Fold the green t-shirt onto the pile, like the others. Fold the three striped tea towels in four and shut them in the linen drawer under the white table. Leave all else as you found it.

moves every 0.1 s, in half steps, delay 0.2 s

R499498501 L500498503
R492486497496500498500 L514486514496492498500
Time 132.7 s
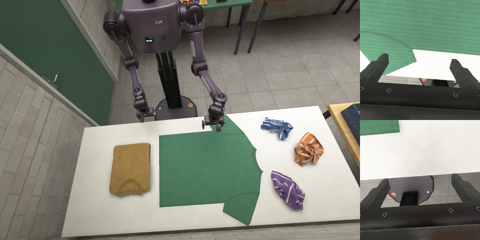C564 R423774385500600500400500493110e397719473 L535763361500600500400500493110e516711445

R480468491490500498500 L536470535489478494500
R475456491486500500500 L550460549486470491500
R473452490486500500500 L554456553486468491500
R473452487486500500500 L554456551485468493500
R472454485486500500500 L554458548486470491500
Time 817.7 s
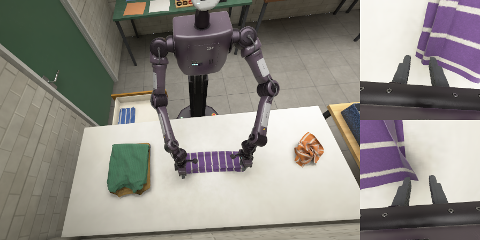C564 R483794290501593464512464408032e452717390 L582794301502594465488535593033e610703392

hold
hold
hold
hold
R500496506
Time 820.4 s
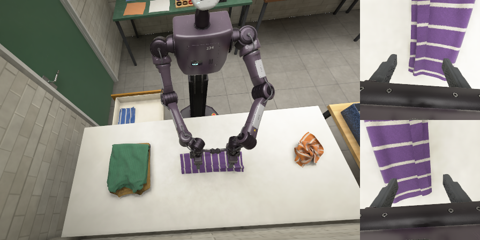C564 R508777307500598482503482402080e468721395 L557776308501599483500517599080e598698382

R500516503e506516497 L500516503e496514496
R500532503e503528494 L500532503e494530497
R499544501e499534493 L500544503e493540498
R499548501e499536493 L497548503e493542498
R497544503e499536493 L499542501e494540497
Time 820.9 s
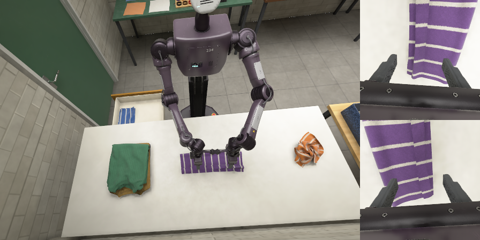C564 R508782307500598482503482402080e468726396 L558782308501599483500517599080e598701382

R497538503e502536493 L500538503e494538497
R500532503e503536494 L500532503e496536496
R500522503e506532494 L498520504e497532494
L500506503
hold
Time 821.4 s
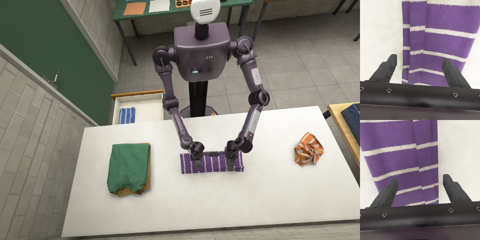C564 R508794307500598482503482402080e468737396 L557794308501599483500517599080e598713382

hold
hold
hold
R499508501506500500492 L497508503506500500492
R501518501511500500500 L497518503508500500500
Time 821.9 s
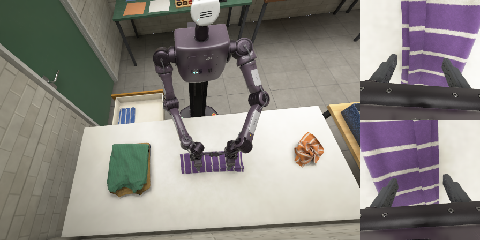C564 R508794307500598482503482402080e468739396 L558794308501598483500517599080e598715382

R503520500513500499500 L497522503511500500500
R500522503511500500492 L497522506511500500500
R501520504511500500500 L496518504511500500492
R501518504511500500492 L497518506511500500500
R500518503507500499500 L497518506507500502492
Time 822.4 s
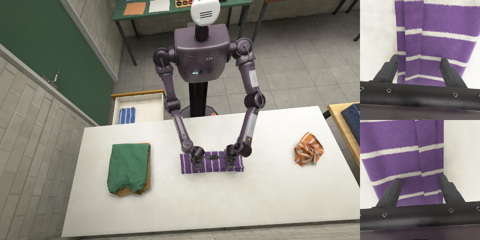C564 R508800307500600493503493400067e471736392 L557800308500600492500508600066e592714379

R500518503503500500492 L498518504503500500500
R500510503 L501510504500500500492
R500502503500500500492
R498498504 L501498504499500499492
R498498504499500499492
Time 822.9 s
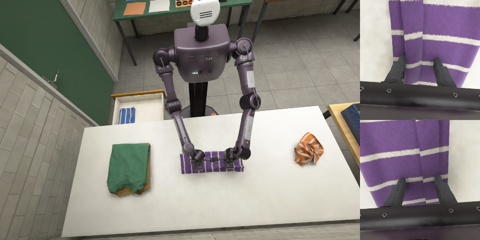C564 R508804307500600498503498400044e473733388 L557804308500600497500503600048e585712376

L498498504500500500492
R499498501500500500492
L498496504500500500492
R500496503500500500492
L500498506500500500492
